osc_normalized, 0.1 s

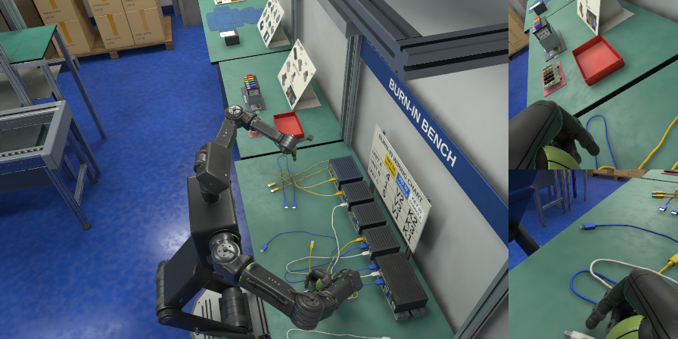R 335 -225 28, -56 -10 -82, -17 99 0, 3, tips 16 34 123, 16 60 124, 7 44 72, -10 40 65, -21 39 58. L 431 401 171, 17 1 -99, 0 -100 -1, 11, tips 15 -28 125, 15 -66 125, 6 -43 74, -10 -40 66, -21 -39 60. Base. Camera 103 -976 1498, 7 71 -70, 98 -17 -8

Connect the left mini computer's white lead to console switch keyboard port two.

[-0.005, -0.001, -0.024, 0.000, 0.000, 0.000, 0.87, 0.000, 0.000, 0.000, 0.000, 0.000, 0.000, 0.000, 0.000, 0.000, 0.000, 0.000, 0.000, 0.000, 0.000, 0.000, -0.002, 0.000, 0.001, 0.000, 0.000, 0.000, 0.77, 0.000, 0.000, 0.000, 0.000, 0.000, 0.000, 0.000, 0.000, 0.000, 0.000, 0.000, 0.000, 0.000, 0.000, 0.000, 0.000, 0.000, 0.000]
